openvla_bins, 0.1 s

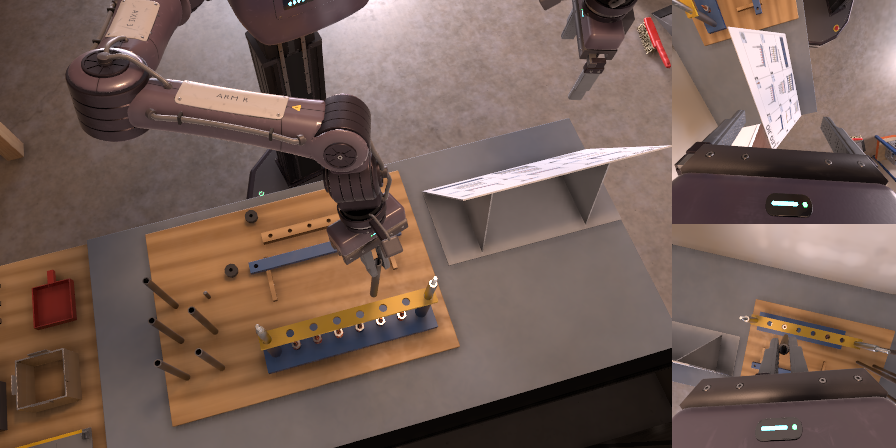R 67 65 902, 21 62 75, -84 51 -18, 13. L 381 -261 900, 3 38 92, 6 -92 38, 110. Base. Camera 1216, -3 -39 -92

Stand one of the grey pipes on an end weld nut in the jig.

142 130 128 128 128 128 0 128 128 128 128 128 128 255 128 128 128
